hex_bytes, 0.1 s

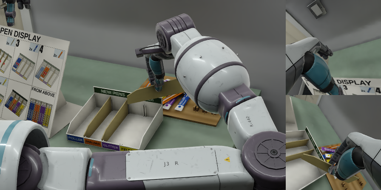R 7 704 1227, 0 100 7, -26 -7 96, 0, tips 22 47 152, 30 65 155, 6 66 154. L -420 531 1416, 0 100 0, -9 0 -100, 119, tips 22 14 152, 30 -130 154, 6 -130 154. Base. Camera 852, -3 52 86, 100 5 0

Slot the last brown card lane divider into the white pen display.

8BD7F87FF7F881E621FFF800800800800800800800800800800800800800800800000800800800800800800800800800800800800
